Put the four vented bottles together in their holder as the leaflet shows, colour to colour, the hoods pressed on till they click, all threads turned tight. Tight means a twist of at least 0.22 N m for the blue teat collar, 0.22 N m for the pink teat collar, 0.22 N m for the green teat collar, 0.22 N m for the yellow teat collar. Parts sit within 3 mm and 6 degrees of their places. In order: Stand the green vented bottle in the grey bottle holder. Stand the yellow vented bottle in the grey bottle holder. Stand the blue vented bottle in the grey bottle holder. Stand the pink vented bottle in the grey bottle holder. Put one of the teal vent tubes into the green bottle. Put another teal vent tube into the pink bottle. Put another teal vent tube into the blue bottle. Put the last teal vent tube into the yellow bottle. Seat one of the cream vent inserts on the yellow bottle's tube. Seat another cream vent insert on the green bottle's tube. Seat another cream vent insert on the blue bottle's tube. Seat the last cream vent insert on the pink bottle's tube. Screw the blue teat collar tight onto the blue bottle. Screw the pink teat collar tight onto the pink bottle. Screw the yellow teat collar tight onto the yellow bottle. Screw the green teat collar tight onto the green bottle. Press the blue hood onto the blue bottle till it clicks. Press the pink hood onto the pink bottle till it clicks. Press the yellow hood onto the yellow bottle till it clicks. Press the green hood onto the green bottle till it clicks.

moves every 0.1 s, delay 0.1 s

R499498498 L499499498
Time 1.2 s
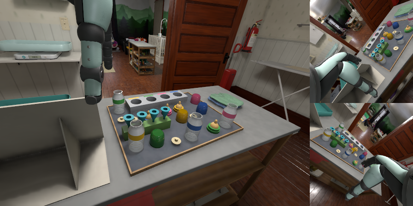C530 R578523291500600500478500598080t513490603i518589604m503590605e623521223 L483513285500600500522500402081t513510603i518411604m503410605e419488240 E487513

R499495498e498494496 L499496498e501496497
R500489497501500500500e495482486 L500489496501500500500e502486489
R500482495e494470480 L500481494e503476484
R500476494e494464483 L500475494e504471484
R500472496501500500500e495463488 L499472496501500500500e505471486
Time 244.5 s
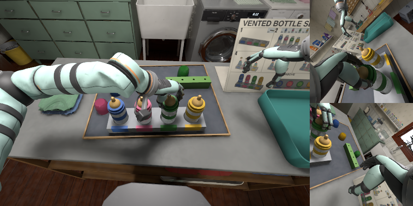C554 R574569323500600500448500585063t512502604i518577605m503577605e628534244 L510586312513599510411516456044t513491605i518435605m504434606e410558302 E503545

L500501499496499508500
L499502499498500504500
L498503498
L498502499500500500500
L498502499
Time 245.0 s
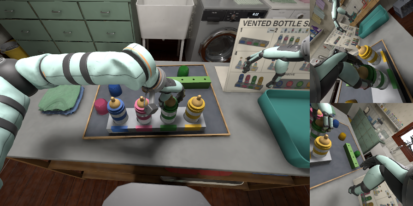C554 R573569323500600500448500585063t512502604i518577605m503577605e628534244 L510587313501600504411503455044t513491605i518435605m504434606e415553305 E503545

hold
hold
L498502499499507500500t500479497i500513498m500508498
L498503499499513500500t501472494i500517496m500511497
L498503499500515500500t501471494i500518496
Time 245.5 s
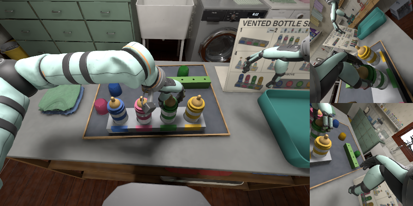C554 R573569323500600500448500585063t512502604i518577605m503577605e628534245 L510587313501600504408502462044t513491605i518435605m503434605e414553305 E503545

L498503499500515500500i499519495m501512497
L498503499499515500500
L498504499499517500500
L498504499499528500500e505514500
L497504499500539500500e512516501
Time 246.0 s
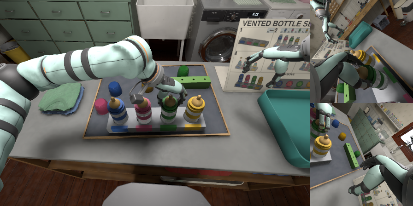C554 R573569323500600500448500585063t512502604i518577605m503577605e628534245 L509587312502600503400502493043t512491605i518436605m503434605e413556304 E503545

L497504499500544500500e519513504
L498504500500545500500
L498504500500545500500
L498503500500542501500
L498499500500526501500t503471493i499518496
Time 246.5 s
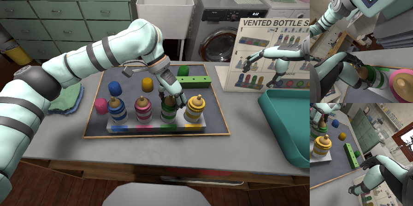C554 R573569323500600500448500585063t512502604i518577605m503577605e628534245 L509587312504600500428503569043t511491605i518436605m503434605e424559306 E503545

L499495499500505500500
L499495498500479500500
L499497498500457500500
L499498499500448500500
L499498499501446500500e472493493
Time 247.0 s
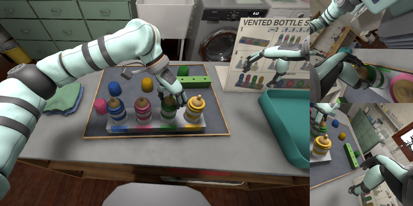C554 R573569323500600500448500585063t512502604i518577605m503577605e628533244 L509586312502600501411501545043t512491604i518436605m504434605e422558306 E503545

L500498499501445499500
L501498500500446499500
L500498500500446499500t504471494m500512497e504480503
L500498500501446499500
L500497500501446499500
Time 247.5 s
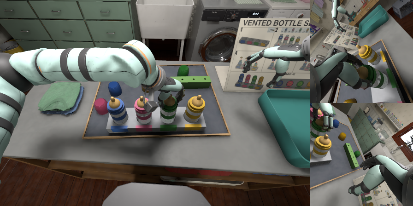C554 R573569323500600500448500585063t512502604i518577605m503577605e628534244 L509586312500600502416501446043t513491604i518436605m504434605e414549305 E503545

L500497500501449500500
L500501500502469500500
L499505499502493500500
L498504498500521500500
L497504498499543501500
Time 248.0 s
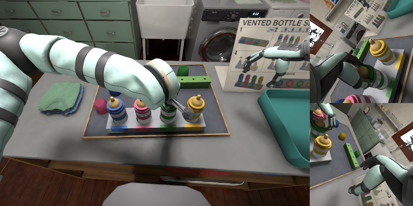C554 R573569323500600500448500585063t512502604i518577605m503577605e628534245 L509587313499600503453503412043t514491604i517436605m503434605e426538308 E503545

L497505498499553500500
L498504499500555500500t500471494
L498504499500554500500
L498504499499554500500e501523498
L497504500499555500500e514523502
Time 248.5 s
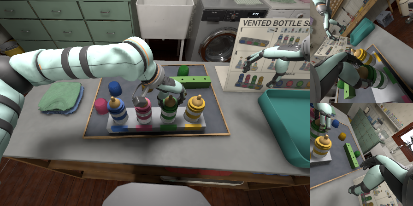C554 R574569323500600500448500585063t512502604i518577605m503577605e628534245 L509587312501600503400502490043t514491605i517436605m503434605e413551305 E503545

R499499500 L497504500499555500500
L498504500500554500500t502471493
L498503501500551500500
L499499500500532500500
L500495500500507500500
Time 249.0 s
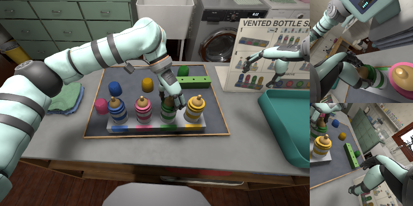C554 R574569323500600500448500585063t512502604i518577605m503577605e628534245 L509587312504600499436503577043t515491604i517436605m503434605e426556307 E503545

L499495499500479501500
L498496498500457501500
L499498498501448500500
L500498499501446499500
L500498500501446499500e480484495
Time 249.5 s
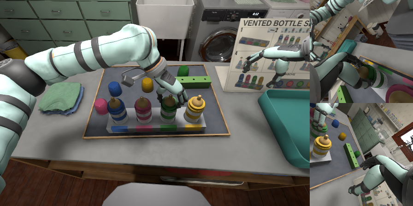C554 R573569323500600500448500585063t512502604i518577605m503577605e629534244 L509586312501600502403501526043t515490604i517435605m503434606e418554305 E503545

L500498500500446499500
L500498499500446499500
L500498499501446499500
L500497500501446499500
L500498501501449500500
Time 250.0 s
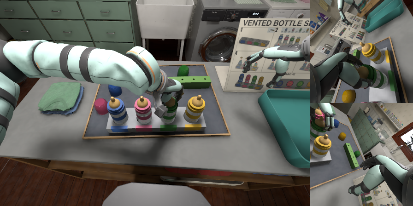C554 R574569323500600500448500585063t512502604i518577605m503577605e628534244 L509586312500600502428501430043t515490604i517435605m503434606e417542305 E503545

L500501500501468500500
L500505499501493500500
L498504498500522501500
L497504498500544501500
L497504498500553500500
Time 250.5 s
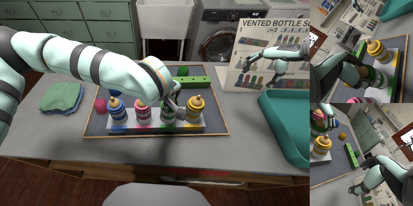C554 R573569323500600500448500585063t512502604i518577605m503577605e628534245 L509587313499600503439502421043t515490604i517435605m503434605e423537307 E503545

L497504498500554500500
L498504499499554500500e487525495
L498504500499555500500
L498504500499555500500
L498504500500555500500
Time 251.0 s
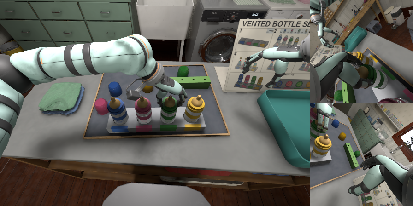C554 R574569324500600501448500585063t512502604i518577605m503577605e628534245 L509588313502600502401502511043t515490604i517435605m503434605e413550305 E503545

L498504500500555500500
L498503500499551500500
L499499500500532500500
L499495500
L499495499t499471494
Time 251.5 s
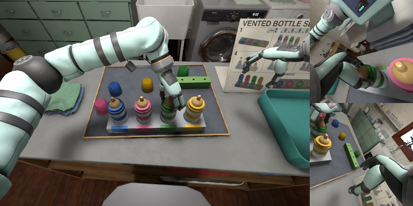C554 R573570323500600500448500585063t512502604i518577605m503577605e628534244 L509587312503600500439502579043t515490604i517435605m503434606e427553308 E503545

L498496498
hold
hold
hold
hold
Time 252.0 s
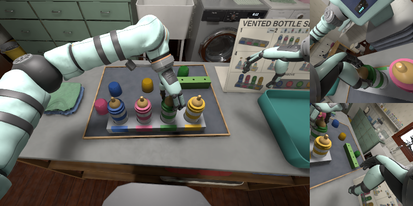C554 R573569323500600500448500585063t512502604i518577605m503577605e628534244 L509587312503600500439502579043t513491605i517436605m503434606e428552308 E503545

hold
L499499500t503471494
hold
hold
L499498499
L499498499500497500500t503466491i500522494m500513496
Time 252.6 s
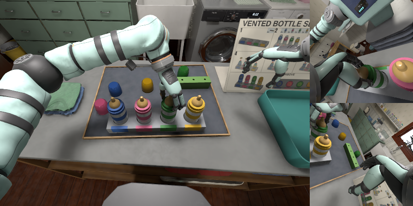C554 R573569323500600500448500585063t512502604i518577605m503577605e628534244 L509587312503600500439502579043t514491605i517436605m503434606e428552308 E503545

L499498499500477500500t504458485i500527491m500516495
L499499499500456500500t504457485i499528491m501517495
L499499499500448500500t503455483i499530490m501519494
L499498499500446499500
L500497499500446499500e481480495
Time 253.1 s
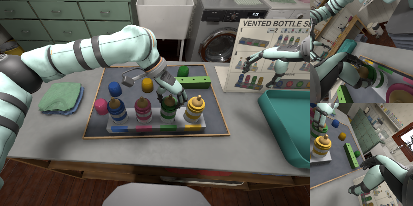C554 R573569323500600500448500585063t512502604i518577605m503577605e629534244 L509587313501600502403501525042t515490605i522437605m503434606e417551305 E503545

L500498499500446499500t505455483i492527490
L500498499501446499500t508456483m501522493
L500497500501446500500
L500498500500446500500
L500499500501449499500
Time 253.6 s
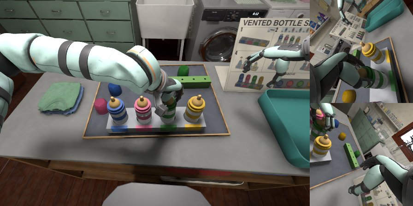C554 R574569323500600500448500585063t512502604i518577605m503577605e628534244 L509586313500600502429501430038t516488605i518439605m502435606e417537305 E503545

L499502499502469500500m502518494
L499505499501493501500
L498506498500521501500
L496505498499543500500t498457483
L495505499499552500500
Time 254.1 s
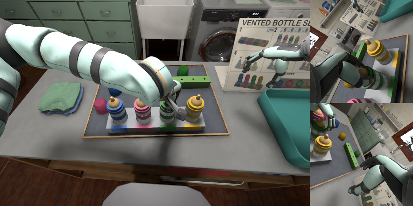C554 R573569323500600501448500585063t512502604i518577605m503577605e628534245 L510587313499600503439502421037t522488604i517439605m502437605e424533307 E503545

L496505499499554500500
L497505500500555501500
L497505501500555500500e499526500
L497506501499554500500e512529504
L497506502499554501500e524524507
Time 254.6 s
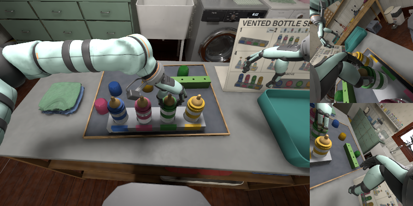C554 R574569324500600501448500585063t512502604i518577605m503577605e628534245 L509587313502600503401502511037t522488604i517439605m503437605e413545305 E503545

L498505502499555501500
L498505502499551500500
L499501501500532500500
L500497501501508501500
L499497500501479501500
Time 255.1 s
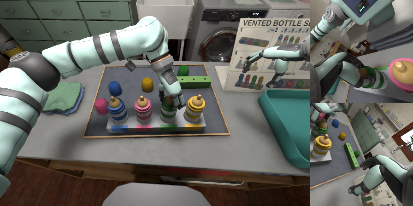C554 R573569323500600500448500585063t512502604i518577605m503577605e628534245 L509587312504600499438503579037t522488604i517439605m503437605e427551308 E503545

L499498499500456500500
L498498499500448500500
L499498499501446500500
L500499499501446500500
L500499499500446499500t500458483
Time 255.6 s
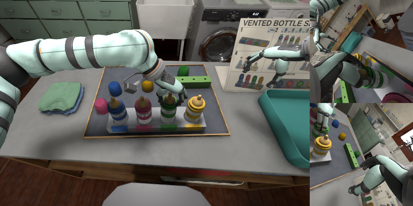C554 R574569323500600500448500585063t512502604i518577605m503577605e629534244 L509587313501600502400501505037t520488604i517439605m503437605e415545305 E503545

L500499500500446499500
L499499500500446499500
L499498500501446500500
L499499500501449500500
L500502499501468500500
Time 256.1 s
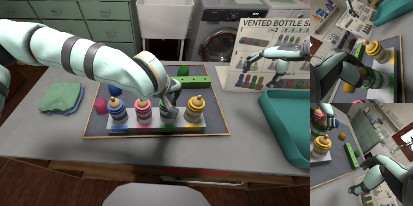C554 R574569323500600500448500585063t512502604i518577605m503577605e628534244 L509587313500600502444502417037t520488604i517440605m503437605e421530305 E503545

L499506499501493500500
L498506499500521500500t501458483
L496505498499543501500
L495505499499553501500
L496505499499555501500t494459484i500527490m501515495
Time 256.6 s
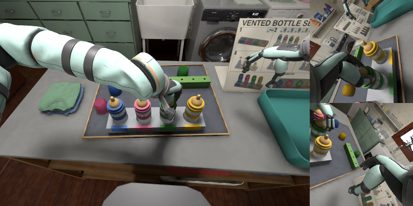C554 R573569324500600500448500585063t512502604i518577605m503577605e628534245 L510588313500600503424502435036t526487604i516439605m503438605e420532306 E503545

L497505499500554500500
L497505500499554500500
L496505502499554500500
L497505502499555500500
L497505502499555500500
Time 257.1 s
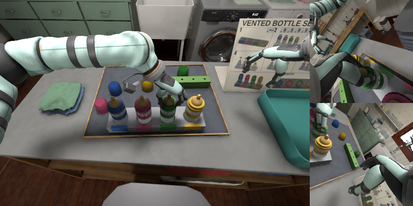C554 R573569324500600501448500585063t512502604i518577605m503577605e628534245 L509588313502600502405502531034t528485604i512439604m502439604e414543306 E503545

L498504502499551500500
L498500501500532500500
L499497501500508500500
L499496500501482500500
L499497499501462500500
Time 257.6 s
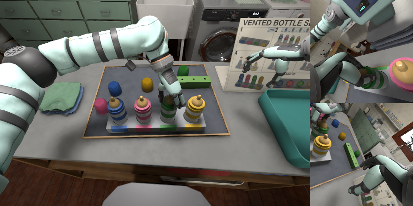C554 R573569323500600500448500585063t512502604i518577605m503577605e628534244 L509587312503600499434503575034t527486604i512439605m502439604e427548308 E503545

L499498498500454500500
L499498499500452500500
L500498500500452499500
L500499500500452499500
L499499500500452500500t496461484i504524491
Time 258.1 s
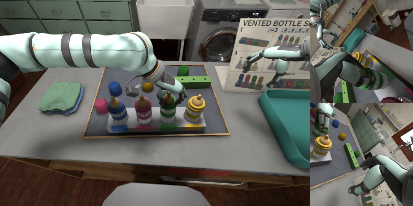C554 R574569323500600500448500585063t512502604i518577605m503577605e628534244 L509587313502600502400502496033t524485604i512441604m502438604e414540305 E503545

L499499500500452500500
L499499500501452500500
L499499500501455500500
L499503500501472500500
L499508499501491500500t498461484
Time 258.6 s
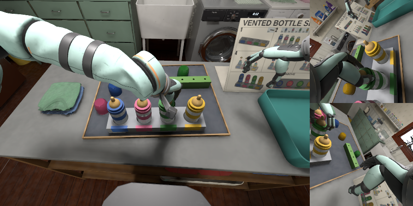C554 R573569323500600500448500585063t512502604i518577605m503577605e628534244 L509587313500600503437502422033t524485604i513441604m503438604e421526305 E503545

L500511498
L501514498500503501500t493461484i503525491m501514496
L499513498499520501500t491461482i503529489m501518495
L496512497498539502500
L492512496498547502500t495491497i503518493m501508500
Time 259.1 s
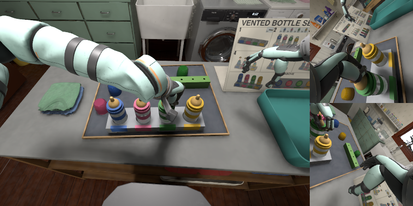C554 R573569324500600500448500585063t512502604i518577605m503577605e627534245 L511588313501600504424503435000t522452592i515453601m503451600e421528306 E503545

L490510497499548501500t494496500i500517493m500507501
L491510498499548500500t493499502i500514495m500505502
L492511500499548500500t493501502i501512496m500503503
L493511502499549501500t492503502i499509497m500500503
L494511502499549501500t491498500i498513495m500503504
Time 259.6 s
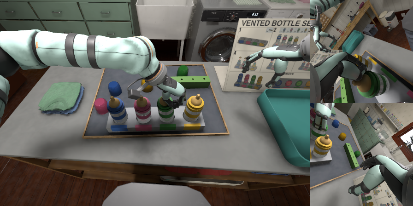C554 R573569324500600501448500585063t512502604i518577605m503577605e628534246 L511588312503600503402502520000t525454596i518456603m504456598e414537306 E503545

L494511503498549501500t492496499
L494511503498546501500i500514494m500502504
L495511504499529500500t494494497i501515493m500501504
Lt494492497i501515493m500501505
L495510504499502501500t492491496i499515492
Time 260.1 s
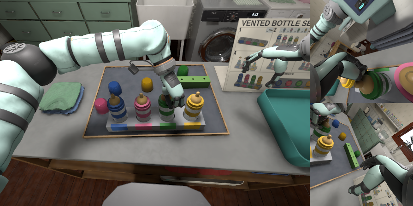C554 R573569324500600501448500585063t512502604i518577605m503577605e627534246 L511588312505600500439502579000t525455596i517458603m504462596e427546310 E503545

Lt493490495i499515492
L495510504t493490494i500516491m500499505
L497507502t493489494m500499505
L500503500t493489493i499517491
L501502499t493488492i499517490m500499504
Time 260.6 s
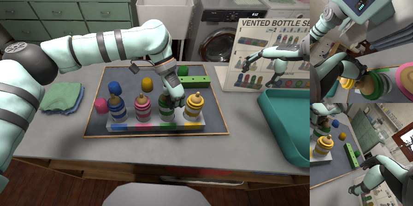C554 R573569324500600501448500585063t512502604i518577605m503577605e628534246 L511588311504600500439502579000t524454597i517459603m504464597e428546309 E503545

L500502498t494487492m500500503
L500502496t494487491i499518489
L501502496t494486490m500500502
L501501496i499518488
L501500496t494483489i499521488m500502501
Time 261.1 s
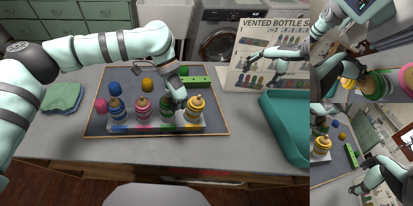C554 R573569323500600500448500585063t512502604i518577605m503577605e628534245 L513588309503600500439502579000t525453596i517460602m504466598e430546309 E503545

L501499496
L501497495
L501496494t494483489i499519489m500501501
L501494494m500501500
L501491495m500502499
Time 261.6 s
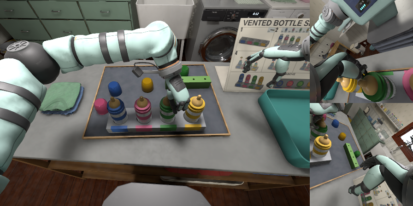C554 R573569323500600500448500585063t512502604i518577605m503577605e628534244 L514587306503600500439502579000t525452597i517464602m504468599e430545308 E503545

L501493497t494482488i498520488
hold
Lt493484490i498519489m500500501
L499497499t495488494i498516490m500498502
L499488499t494500501i499503496m499488505
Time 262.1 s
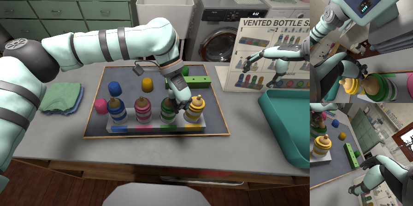C554 R573569323500600500448500585063t512502604i518577605m503577605e628534244 L514586306503600499439503579000t526452597i517463603m504469599e431544308 E503545

L499478499500499500500t492527510i500477502m499468508
L499474499500492500500t491541509i500463502m499460506
L498475499500485500500t490545506i500461501
L497482500500482500500i501474499m500482499
L497489501500481500500t496514498m500490498
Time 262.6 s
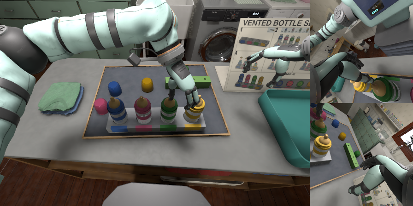C554 R573569323500600500448500585063t512502604i518577605m503577605e628534244 L514574306503600500427502569050t517491607i516429605m503430607e428537308 E503545

L496495503500481501500i501496500
L495497504500481501500
L494498504500481500500t499500499
L494499504500482500500i500501501e488490495
L494499504500482500500i501501501e488487494
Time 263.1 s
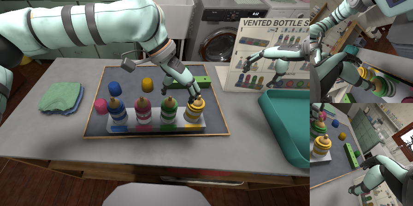C554 R573569323500600500448500585063t512502604i518577605m503577605e628534244 L512573308502600501407501538065t514499606i517421604m503422605e420532305 E503545

L494499504500481500500t499500499
L495499503500482500500
R499498499 L496499503499482500500
L496500503499482500500
L496500502500482500500
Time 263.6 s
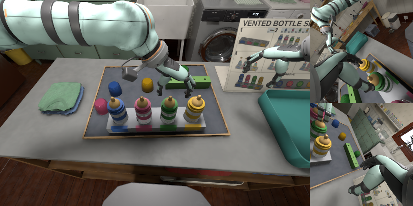C554 R574569323500600500448500585063t512502604i518577605m503577605e628534244 L510573311501600500400501503064t513499604i518422605m503422605e415525302 E503545

L496500502500481501500
L497499501500481501500
L498499500500482500500
L498500499500483500500
L498499499500489500500
